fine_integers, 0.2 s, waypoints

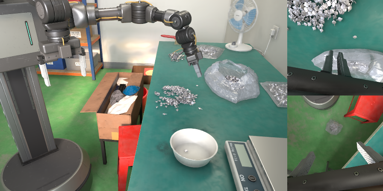R 510 83 257, 0 0 -100, 0 100 0, 110. L 540 743 97, 36 23 -91, -58 82 -2, 13. Camera 1179 -122 553, -69 54 -49, 62 79 0
51016,8300,25724,2,-31414,4,11000,54022,74313,9712,-8280,25846,1623,1251

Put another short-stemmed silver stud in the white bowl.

51030,8296,25714,3,-31416,3,11000,51489,78152,7782,-9270,25878,1836,1251
